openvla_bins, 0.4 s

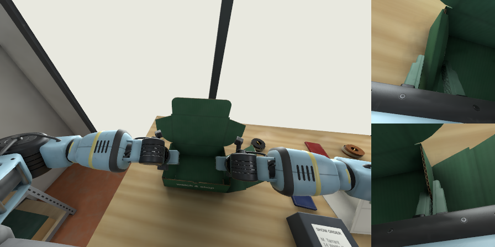R 173 175 555, 3 25 97, 100 5 -5, 2. L -67 167 556, 15 40 91, 99 -3 -15, 32. Base. Head 6 41. Camera 534, 0 -76 -65

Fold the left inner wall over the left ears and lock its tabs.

128 128 128 128 128 128 0 124 131 131 131 104 154 36 128 128 128 128 128
